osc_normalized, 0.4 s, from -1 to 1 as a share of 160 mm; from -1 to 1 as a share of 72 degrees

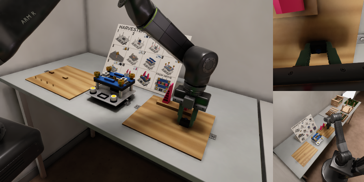R 423 -517 21, 0 0 -100, -22 -98 0, 33. Base. Camera -116 -477 399, 85 24 -47, 31 -95 7

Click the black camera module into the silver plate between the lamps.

[0.001, 0.017, 0.055, 0.000, 0.000, 0.000, 0.58, 0.000, 0.000, 0.000]
